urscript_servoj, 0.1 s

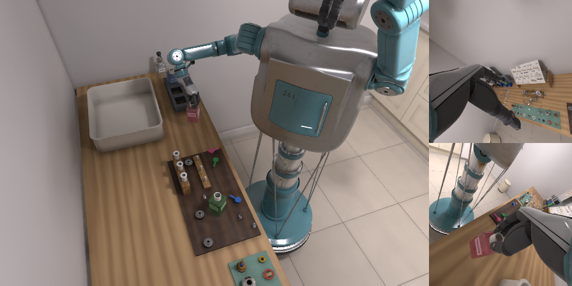R joints -50 24 62 109 92 -97 -97, 75 -483 162, 1 0 -100, 48 87 1, 18, tips 16 28 124, 24 61 125, 6 62 126. L joints 152 -8 -60 20 67 -110 27, 415 60 867, 19 0 -98, -98 0 -19, 96, tips 15 12 123, 21 -106 124, 4 -106 125. Torso joints 436. Base. Camera 1007 134 1133, -59 -31 -75, -47 88 0
servoj([-0.8735, 0.4246, 1.0793, 1.8946, 1.6079, -1.6963, -1.6969]) # right
rq_move(207) # right
set_thumb([0.016, 0.028, 0.124]) # right
set_index([0.024, 0.061, 0.125]) # right
set_middle([0.006, 0.062, 0.126]) # right
servoj([2.6579, -0.1469, -1.0413, 0.3428, 1.1619, -1.9272, 0.4715]) # left
rq_move(0) # left
set_thumb([0.015, 0.012, 0.123]) # left
set_index([0.021, -0.106, 0.124]) # left
set_middle([0.004, -0.106, 0.125]) # left
set_torso([0.436])
set_base([0.000, 0.000, 0.0000])

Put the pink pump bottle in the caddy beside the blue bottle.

servoj([-0.8989, 0.4275, 1.1646, 1.7501, 1.6318, -1.7040, -1.7517]) # right
rq_move(246) # right
set_thumb([0.017, 0.049, 0.118]) # right
set_index([0.022, 0.051, 0.122]) # right
set_middle([0.006, 0.051, 0.121]) # right
servoj([2.6562, -0.1430, -1.0411, 0.3505, 1.1623, -1.9293, 0.4744]) # left
